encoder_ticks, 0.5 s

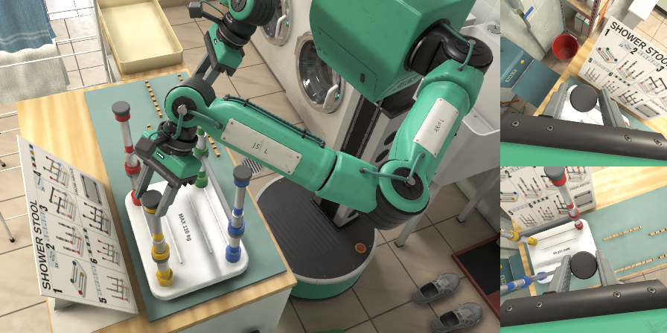R joints 107 24 -91 115 -102 99 -71, 546 -59 1259, 47 -17 -86, -34 -94 0, 36. L joints 87 26 -73 81 56 -92 64, 773 154 1229, 49 12 -86, 24 -97 0, 48. Torso joints 776. Base. Camera 921 592 1906, -40 -48 -78, -82 56 8
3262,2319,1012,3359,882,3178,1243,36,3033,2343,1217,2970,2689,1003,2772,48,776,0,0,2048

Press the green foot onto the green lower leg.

3248,2318,1004,3358,871,3169,1245,26,3033,2343,1217,2970,2689,1003,2772,48,776,0,0,2048
